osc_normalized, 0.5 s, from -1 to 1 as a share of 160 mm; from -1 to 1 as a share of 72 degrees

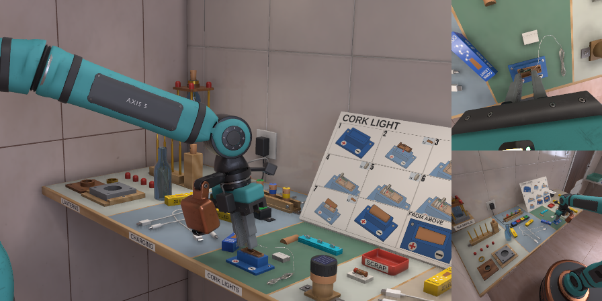R 357 -381 50, 6 -19 -98, -42 -89 15, 20. Camera -697 -794 491, 89 39 -22, 40 -91 1

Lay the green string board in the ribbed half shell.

[-0.006, 0.008, -0.033, 0.002, 0.007, 0.000, 0.70]
